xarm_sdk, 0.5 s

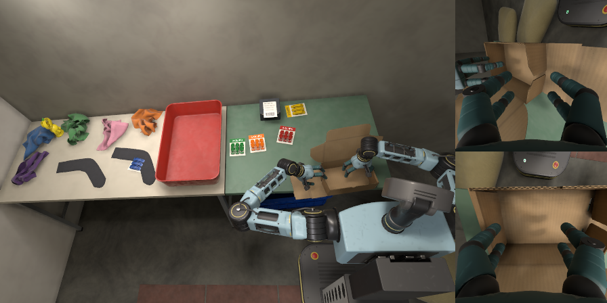R 424 -38 92, 0 0 -100, -12 99 0, 92, tips 18 -54 131, 19 54 132, -19 54 131, -19 -54 131. L 388 152 108, 8 -68 -73, -9 72 -69, 58, tips 18 37 131, 19 -37 131, -19 -37 131, -19 37 131. Base. Camera -194 391 1390, 50 14 -85, 2 -99 -15
right.set_servo_cartesian([423.6, -38.1, 92.1, -179.9, -0.2, -172.9])
right.set_gripper_position(700)
right.move_thumb(18.5, -54.5, 131.3)
right.move_index(18.6, 53.7, 131.5)
right.move_middle(-18.6, 53.9, 131.3)
right.move_ring(-18.6, -53.8, 131.0)
left.set_servo_cartesian([388.5, 151.7, 107.7, -136.5, -0.5, -173.2])
left.set_gripper_position(442)
left.move_thumb(18.4, 37.1, 130.7)
left.move_index(18.6, -37.2, 131.1)
left.move_middle(-18.6, -36.5, 130.5)
left.move_ring(-18.6, 36.6, 130.8)
base.move(0.0, 0.0, 0.0)

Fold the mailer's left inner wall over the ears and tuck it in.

right.set_servo_cartesian([423.0, -39.0, 4.9, -179.9, -0.1, -172.9])
right.set_gripper_position(704)
right.move_thumb(18.5, -54.7, 131.2)
right.move_index(18.6, 54.1, 131.4)
right.move_middle(-18.6, 54.3, 131.2)
right.move_ring(-18.6, -54.2, 130.9)
left.set_servo_cartesian([344.1, 224.4, 90.0, -119.1, -0.1, -172.6])
left.set_gripper_position(445)
left.move_thumb(18.4, 37.0, 130.6)
left.move_index(18.6, -37.0, 130.7)
left.move_middle(-18.6, -36.4, 130.7)
left.move_ring(-18.6, 36.9, 130.8)
base.move(0.0, -0.1, 0.0)
